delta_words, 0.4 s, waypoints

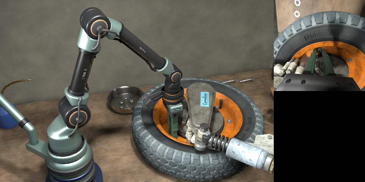R 69 881 982, 0 100 0, -28 0 96, 19. Camera 971, -3 58 81, 100 6 0

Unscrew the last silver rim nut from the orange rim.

R ccw 10 close 11
